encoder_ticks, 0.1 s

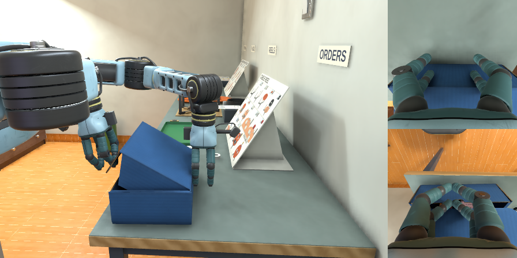R joints 93 5 -92 118 81 -92 23, 302 62 100, 20 1 -98, -1 100 1, 0, tips 19 -7 131, 19 6 131, -19 6 130, -19 -7 130. L joints 84 24 -87 76 -96 89 -36, 541 97 61, 0 1 -100, 2 -100 -1, 75, tips 18 45 131, 19 -46 131, -19 -46 131, -19 45 131. Torso joints 606. Base. Camera 540 -557 379, -3 96 -29, 100 4 1
3110,2104,1006,3388,2973,1006,2304,0,19,-7,131,19,6,131,-19,6,130,-19,-7,130,3008,2316,1054,2918,961,3064,1635,75,18,45,131,19,-46,131,-19,-46,131,-19,45,131,606,0,0,2048

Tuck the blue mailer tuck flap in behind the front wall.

3099,2123,989,3342,2950,1027,2244,0,19,-5,130,19,2,129,-19,3,129,-19,-3,129,3009,2317,1055,2922,961,3066,1638,75,18,46,131,19,-46,131,-19,-45,131,-19,45,130,606,0,0,2048
